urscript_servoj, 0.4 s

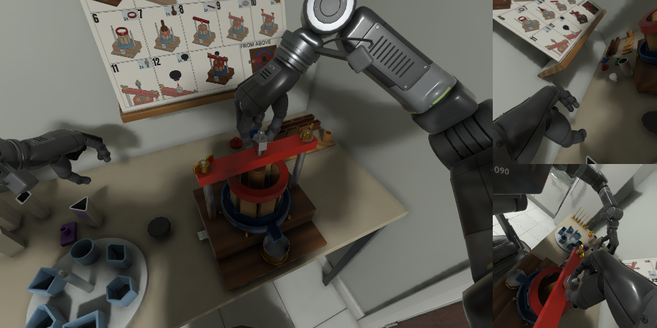R joints 87 41 -59 97 114 -91 -42, 427 -118 284, 0 -1 -100, -23 97 -1, 15, tips 14 25 124, 15 66 125, 7 44 71, -10 40 64, -21 39 58. L joints 96 69 -97 112 77 -34 15, 520 231 181, 21 -15 -97, -79 55 -26, 44, tips 15 -17 125, 23 -77 126, 6 -76 125, -10 -41 66, -21 -39 60. Torso joints 251. Base. Head -13 43. Camera 112 -17 579, 65 -16 -74, -22 -98 2
servoj([1.5201, 0.7129, -1.0285, 1.7017, 1.9939, -1.5805, -0.7383]) # right
rq_move(214) # right
set_thumb([0.014, 0.025, 0.124]) # right
set_index([0.015, 0.066, 0.125]) # right
set_middle([0.007, 0.044, 0.071]) # right
set_ring([-0.010, 0.040, 0.064]) # right
set_little([-0.021, 0.039, 0.058]) # right
servoj([1.6767, 1.2001, -1.6865, 1.9550, 1.3359, -0.5927, 0.2696]) # left
rq_move(137) # left
set_thumb([0.015, -0.017, 0.125]) # left
set_index([0.023, -0.077, 0.126]) # left
set_middle([0.006, -0.076, 0.125]) # left
set_ring([-0.010, -0.041, 0.066]) # left
set_little([-0.021, -0.039, 0.060]) # left
set_torso([0.251])
set_base([0.000, 0.000, 0.0000])
set_head([-0.2204, 0.7578])

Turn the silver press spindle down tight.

servoj([1.5957, 0.8823, -1.1206, 2.0571, 1.5686, -1.3255, 0.2594]) # right
rq_move(255) # right
set_thumb([0.016, 0.034, 0.122]) # right
set_index([0.016, 0.058, 0.123]) # right
set_middle([0.007, 0.044, 0.066]) # right
set_ring([-0.009, 0.040, 0.059]) # right
set_little([-0.021, 0.039, 0.054]) # right
servoj([1.6763, 1.1995, -1.6868, 1.9537, 1.3363, -0.5923, 0.2688]) # left
